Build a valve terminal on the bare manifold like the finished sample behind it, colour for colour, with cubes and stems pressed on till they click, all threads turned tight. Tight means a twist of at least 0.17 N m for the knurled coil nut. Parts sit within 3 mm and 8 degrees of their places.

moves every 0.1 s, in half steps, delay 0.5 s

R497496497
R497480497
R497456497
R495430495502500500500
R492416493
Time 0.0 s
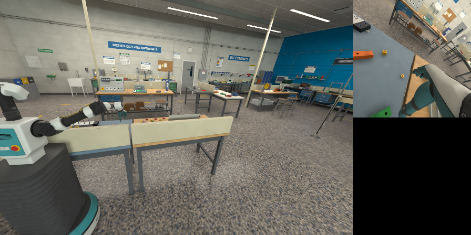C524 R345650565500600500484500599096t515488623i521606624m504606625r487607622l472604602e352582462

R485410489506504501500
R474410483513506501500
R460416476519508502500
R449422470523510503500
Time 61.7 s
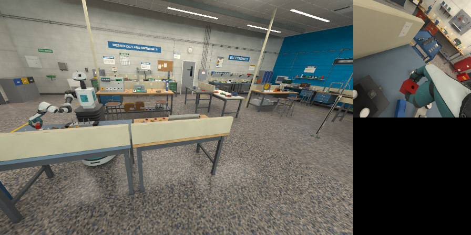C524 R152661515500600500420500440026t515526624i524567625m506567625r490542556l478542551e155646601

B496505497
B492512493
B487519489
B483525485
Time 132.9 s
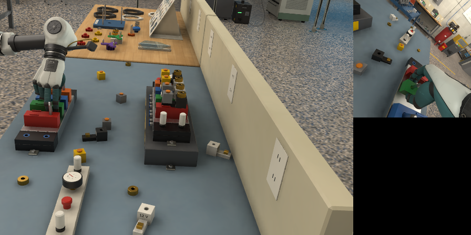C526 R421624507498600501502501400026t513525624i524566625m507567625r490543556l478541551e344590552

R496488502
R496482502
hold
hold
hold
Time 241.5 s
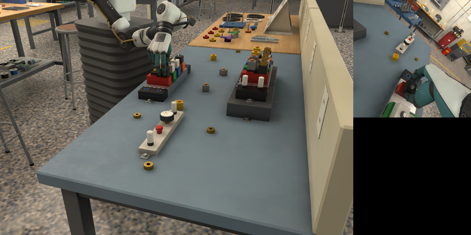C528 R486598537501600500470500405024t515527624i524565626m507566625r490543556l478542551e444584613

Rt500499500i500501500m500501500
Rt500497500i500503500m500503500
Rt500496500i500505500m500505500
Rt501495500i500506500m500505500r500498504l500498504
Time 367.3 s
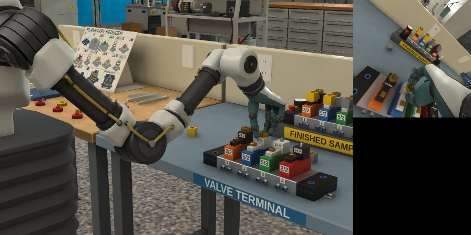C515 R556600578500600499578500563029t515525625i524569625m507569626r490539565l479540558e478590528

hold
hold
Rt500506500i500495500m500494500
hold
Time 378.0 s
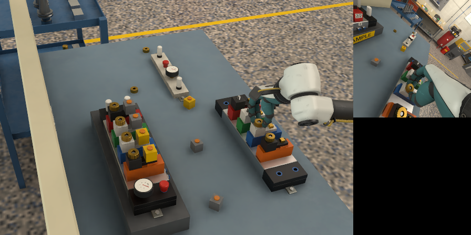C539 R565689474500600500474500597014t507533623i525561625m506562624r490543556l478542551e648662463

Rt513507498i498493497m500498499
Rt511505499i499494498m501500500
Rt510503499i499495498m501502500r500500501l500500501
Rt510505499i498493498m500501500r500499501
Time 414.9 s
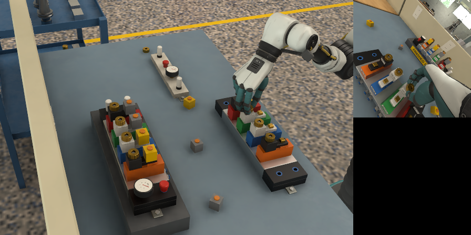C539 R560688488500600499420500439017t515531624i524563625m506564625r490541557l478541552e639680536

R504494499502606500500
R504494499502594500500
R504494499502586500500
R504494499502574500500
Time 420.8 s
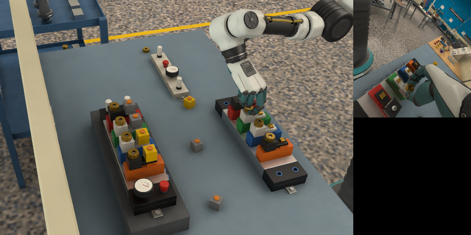C539 R559688488500600500559500420017t515531624i524562625m506563625r490540561l479539555e617645531

R506496499500592500500
R504496499500604500500
R506496499500610502500m500493497r500502499
R506496499500612502500
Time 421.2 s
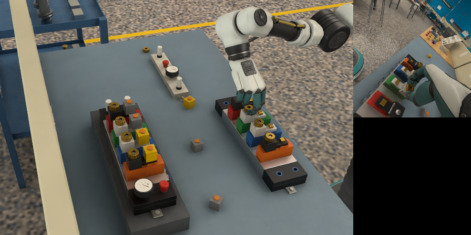C539 R560688488500600500544500410017t515530624i524562625m506563625r491541558l479540553e619656536

R504496499500612500500
R504496499500612500500
R504496499502610500500
R504496499502610500500
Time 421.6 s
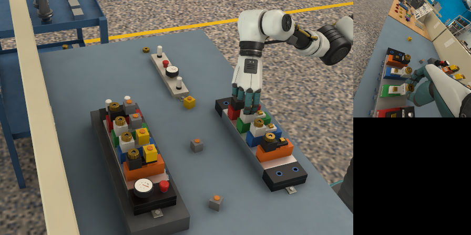C539 R560688488500600500477500403017t514531624i524562625m506564625r490542557l478541551e628672543

R504496499504610499500t503511497i498492497m500492497l500501500
R504496499504610499500
R504496499504610499500
R504496499502610500500
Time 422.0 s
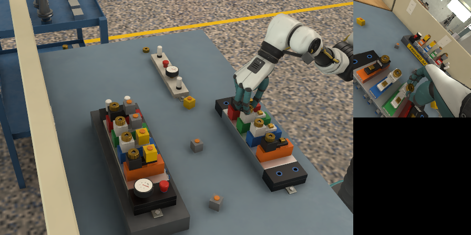C539 R560688488500600499420500440017t514531624i524562626m506564625r490543556l478541551e641680534

R504494499502602500500
R504494499502590500500
R504494499502582500500t500512497
R504494499500570500500
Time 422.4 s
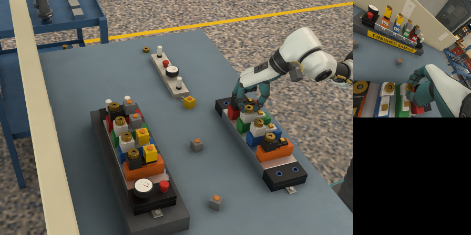C539 R560689488500600499403501523017t516531624i524563625m506564625r490543556l478542551e646675519

R504494499500556500500
R504494501500534500500
hold
hold
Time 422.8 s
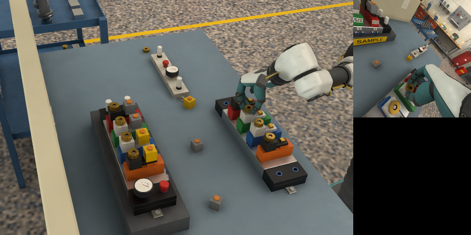C539 R560689488500600500442500582017t516531624i524563625m506563625r490543556l478542551e640661510

hold
R506496499500494500500t500506498i499496499m500497499
R506496499500486500500t499500500i500499500m500499500
R506496499500466500500t500498500i500502500m500502500
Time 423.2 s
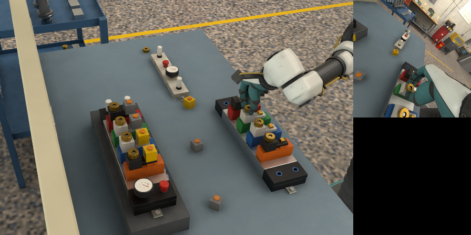C539 R559689488500600500479500598017t516531624i524562625m506563625r490543556l478542551e633644506

R506496501500448500500t500496500i500504500m500504500
R504496501500438502500t500496500m500504500
R502496500500424502500i500502500
R502498500500408500500t500498500r500499502l500499501
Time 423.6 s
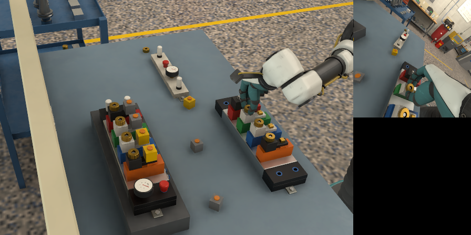C539 R559689487500600500478500598017t516531624i524563625m506563625r490543556l478542551e633645506

R504498501500398500500i500501500r500497503l500499503
R505496503500396502500t499499500r500498507l501498505
R504496501500394502500l501499503
R502496502500394500500r500500503l501499504
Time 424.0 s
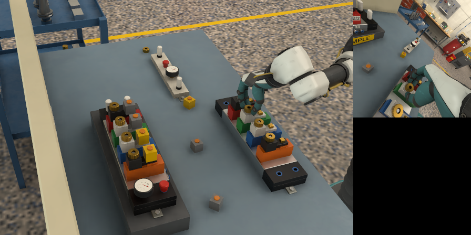C539 R560688488500600500449500586025t516527624i524567626m506567625r490543556l478542551e638658509

R502496502500394500500r500500502l501499504
R502496502500396500500m500501500r500500502
R502496500500396500500r500500502l500500502
R502494500500394500500r500500502l500500501
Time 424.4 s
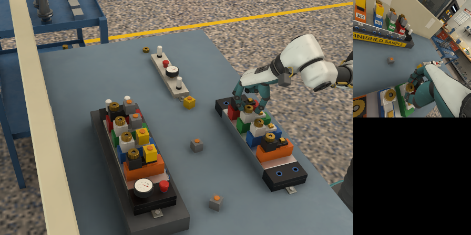C539 R560689488500600500406500533028t516525624i524568626m506568625r490541560l478541554e646674517

R502496502500394500500
R502496502500396500500
R502496502500396498500
R502494500500396498500
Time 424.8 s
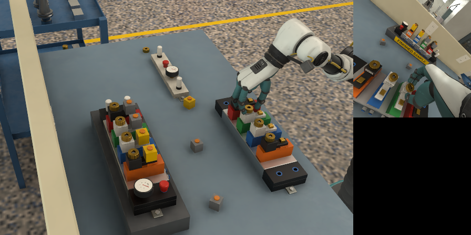C539 R560689488500600500409500460028t515525624i524568626m506568625r490541564l479539559e643680531

R502494502500402498500
R502496500498414498500
R502496502500426498500
R502494500500442500500
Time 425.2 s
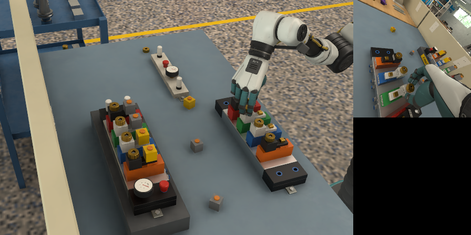C539 R560689488499600501461501408029t515525624i524568626m506569625r490541566l479539560e631675542

R504494499500458502500
R504496501500468502500
R502496502500472500500
R504494501500476500500
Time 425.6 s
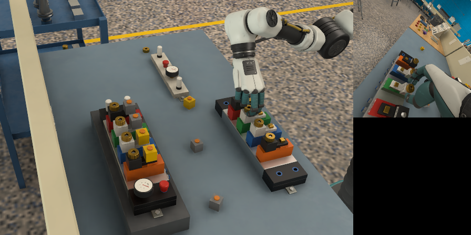C539 R560689488500600500528500404029t515525624i524568626m506569625r490541566l479539560e621660538

hold
hold
hold
hold
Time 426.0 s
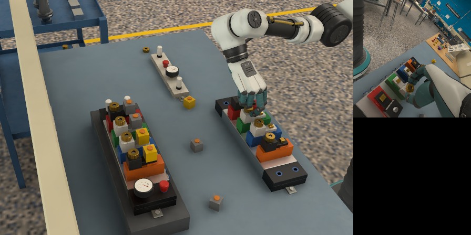C539 R559689488500600500559500419029t515525624i524568626m506569625r490541566l479539560e617646531

Rt500504500i500496500m500496500
Rt500505500i500494500m500495500
Rt500505500i500494500m500495500
Rt500504500m500496500
R506496501t500503499i499498499m500499499
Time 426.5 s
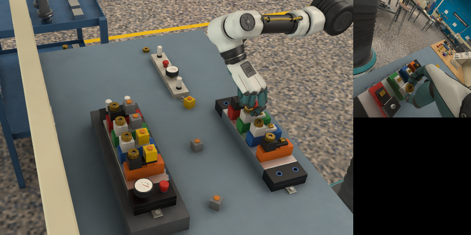C539 R559688488500600500567500426029t515525624i524568626m506569625r490541566l479539560e615637528

Rt501507498i499496498m500497498r500500497l500500497
Rt501509497i499495498m500496498l501500497
R504496501500508500500t501510497i499494498m500495498r500500497
R506496501500518500500i499494499r500500497l501501497
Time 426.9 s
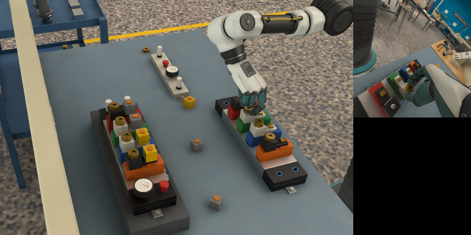C539 R559688488500600500567500426019t515529625i524563626m506564626r490541566l479539560e615637528

R506496501500526500500
R506496501500528500500t501509498r500500497l500500498
R506496501500528500500r500500497l500500498
R504496501500530500500
R504496501500548500500t503509498i499496499m500496499r500501497l500501498
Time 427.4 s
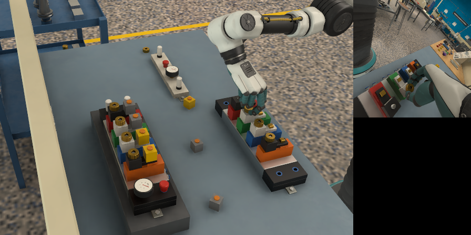C539 R559689488500600500565500424018t515531624i524563625m506564625r490541563l479539557e616638528

R504496501500568500500
R506496501500584500500
R506496499500596500500t503511497i499494498m500494498r499501499l500501499
R506496499500606500500t503512497i499493498
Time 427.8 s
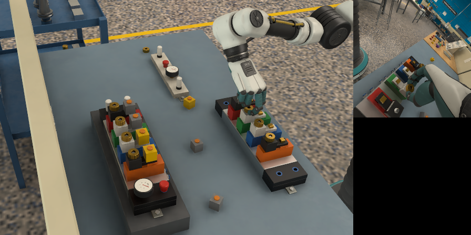C539 R560689488500600500550500413018t514530624i524562625m506564625r490541559l479540554e618651534

R506496499500608502500t504513496m499493497r500501499
R506496499500610502500r500501499
R504496499500610500500i498492497
R504496497502610500500t503511497
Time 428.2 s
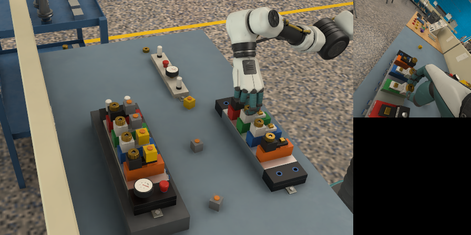C539 R560689488500600500508500400018t514531624i524563626m506564625r490541557l479541552e624665541

R504496497502610500500
R504496499502612500500
R504496499502610500500
R504496499504610499500
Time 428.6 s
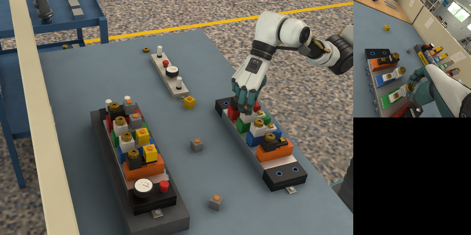C539 R560689488500600500437500423017t514532624i524563626m506564625r490542556l478542551e636678540

R504494497504612499500
R504494497504608499500
R504494499502596500500
R504494499502588500500t500512496
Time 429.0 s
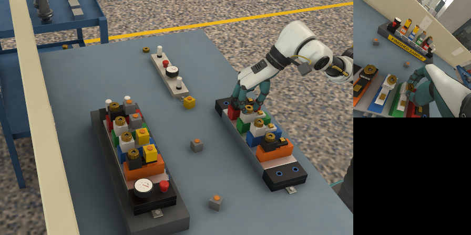C539 R560689488501600498400500491017t516532624i524563625m506564625r490543556l478542551e645679525

R504494499502578500500
R504494499500566500500
R504494501500548502500
R504494501500526500500
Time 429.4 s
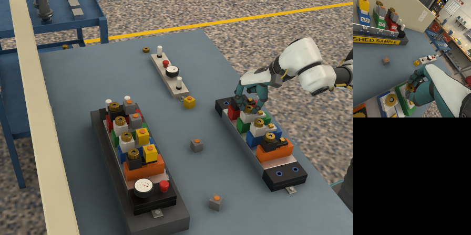C539 R560689488500600499423501563017t516531624i524563625m506563625r490543556l478542551e643668513

hold
hold
hold
R506494501500494502500t500507498i499495499m500497499
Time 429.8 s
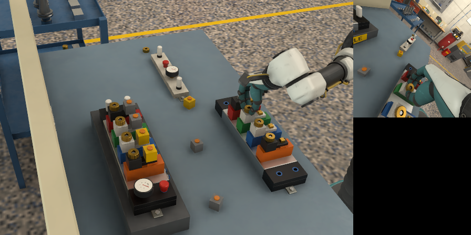C539 R560689487500600500463500593017t516531624i524563625m506563625r490543556l478542551e635650507

R506494501500486502500t500501500i500499500m500499500
R504494501500466500500t500498500i500502500m500502500
R504496501500448500500t499496500i500504500m500504500
R506496501500436500500
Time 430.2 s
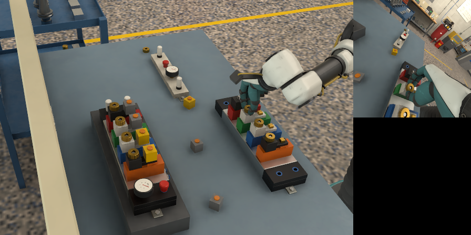C539 R559689487500600500480500598017t515531624i524563625m506563625r490543556l478542551e633643506

R504498499500424500500t500498500
R502498500500408500500t500499500i500502500m500501500r500498503l500500502
R504498501500398500500t500499500m500501500r500498506l500499504
R504496501500394502500m501501500r500499505l501498506
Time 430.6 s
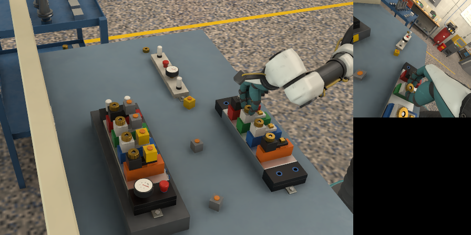C539 R560689487500600500473500596019t516530624i524564626m506564625r490543556l478542551e635650507

R504496501500394502500t500499500l500499503
R502496502500394500500r500500502l500500502
R502496502500396500500r500500502l500500502
R502496502500396500500r500500502
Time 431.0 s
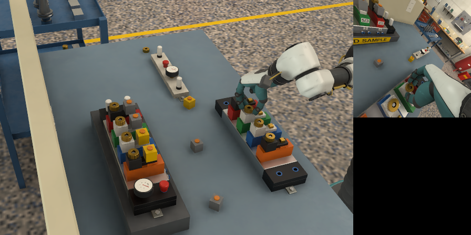C539 R560689487500600500425500566026t515527624i524568626m506567625r490542556l478542551e642667513

R502496502500394500500r500500502
R502496500500394500500r500500502l501500501
R502496500500394500500
R502496500500394498500r500499501l500499501
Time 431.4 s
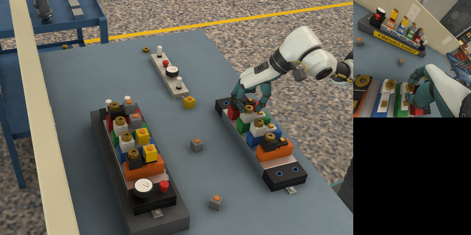C539 R560689488500600500400500496028t515526624i524569626m506568625r490541562l478540556e646678524

R502496502500396498500r500499501l500499501
R502496502498396498500
R502494502498404498500
R502494502500416498500
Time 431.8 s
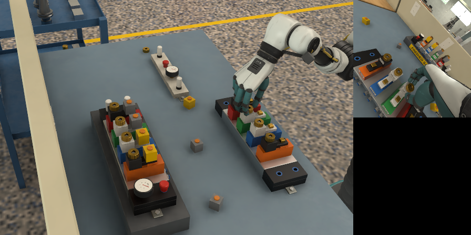C539 R560689488500600501430500429028t515526624i524569626m507568625r490541565l478540558e637679538

R502494500500426500500
R502496500500442500500
R504496499500460500500
R504496501500468500500
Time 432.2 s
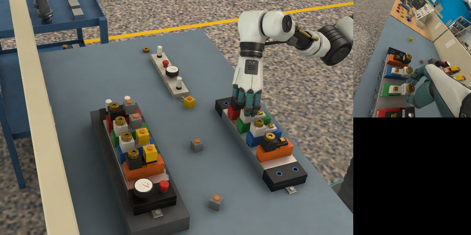C539 R560689488499600501488501401028t515526624i524569626m507568625r490540566l478539560e626668542

R502494502500472502500
R504494501500476502500
hold
R506496501500496500500
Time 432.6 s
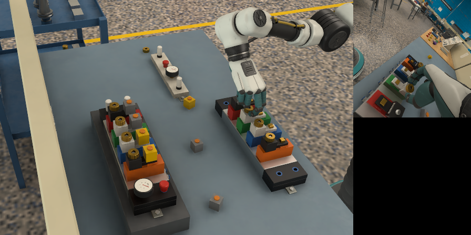C539 R560689488500600500549500413028t515526624i524569626m507568625r490540566l479539560e618652534

hold
hold
hold
hold
